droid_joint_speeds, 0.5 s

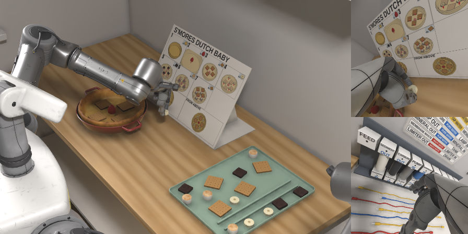R joints 64 71 -38 81 -115 80 -145, 714 -409 237, 0 0 -100, 97 -26 0, 104, tips 9 -10 133, 25 112 135, 7 113 135, -11 113 131. L joints 71 83 -85 116 50 -75 106, 636 459 103, 0 0 -100, -69 -72 0, 10, tips 16 -32 134, 17 -69 135, 7 -48 70, -11 -46 62. Torso joints 687. Base. Camera -81 -942 1163, 39 72 -57, 87 -48 -1

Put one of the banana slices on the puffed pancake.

[0.00, 0.00, 0.00, 0.00, 0.00, 0.00, 0.00, 0.00, 0.000, 0.000, 0.000, 0.000, 0.000, 0.000, 0.000, 0.000, 0.000, 0.000, 0.000, 0.000, -0.24, 0.34, 0.01, -0.12, -0.02, 0.33, -0.12, 1.00, 0.000, 0.000, 0.000, 0.000, 0.000, 0.000, 0.000, 0.000, 0.000, 0.000, 0.000, 0.000, 0.001, 0.000, 0.000, 0.000]
